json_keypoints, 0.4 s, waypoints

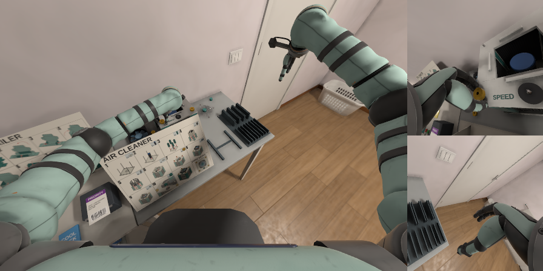R 620 -323 406, -3 0 -100, 84 -54 -3, 69, tips 12 -2 104, 18 80 105, 3 80 105. L 561 206 193, 0 0 -100, -37 -93 0, 34, tips 13 -16 105, 17 -63 105, 4 -63 105. Base. Head 0 52. Camera 79 -1 706, 61 0 -79, 0 -100 0
{"right": {"points": [624.1, -323.3, 526.1, 582.7, -299.1, 407.5, 657.1, -347.1, 404.9], "thumb": [12.1, -1.5, 104.0], "index": [17.9, 79.7, 105.3], "middle": [3.3, 79.6, 105.3]}, "left": {"points": [561.2, 205.9, 313.2, 551.1, 180.8, 193.1, 571.3, 231.3, 193.2], "thumb": [12.9, -15.6, 104.7], "index": [17.5, -62.5, 105.1], "middle": [3.6, -62.6, 105.4]}, "base": [0.0, 0.0, 0.000], "head": [-0.001, 0.899]}

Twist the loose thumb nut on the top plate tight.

{"right": {"points": [623.9, -322.7, 526.4, 582.5, -298.7, 407.8, 656.9, -346.7, 405.2], "thumb": [12.2, -2.0, 104.2], "index": [18.0, 80.4, 105.3], "middle": [3.3, 80.2, 105.3]}, "left": {"points": [561.1, 206.0, 313.0, 552.9, 186.4, 193.0, 569.0, 226.3, 193.1], "thumb": [12.9, -21.5, 104.7], "index": [17.5, -58.5, 105.1], "middle": [3.6, -57.6, 105.4]}, "head": [-0.001, 0.897]}
